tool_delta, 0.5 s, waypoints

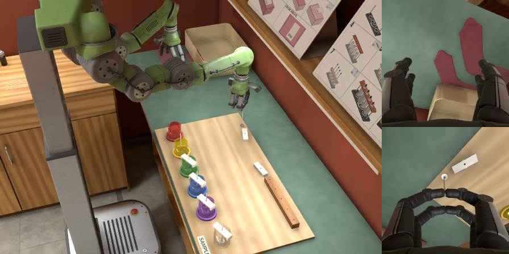R 188 1189 1518, -2 100 0, -46 -1 -89, 0, tips 19 -7 130, 18 7 129, -18 6 130, -18 -6 130. L -109 1134 1829, 0 100 0, -54 0 84, 126, tips 18 74 147, 18 -74 146, -18 -74 147, -18 74 147. Base. Camera 1301, -1 65 76, 100 2 0

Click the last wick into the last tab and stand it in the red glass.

R502500517499500500500t500508495i500487492m500487492r500513492 L500500500t500500500i500500500m500500500r500500500 B500500500
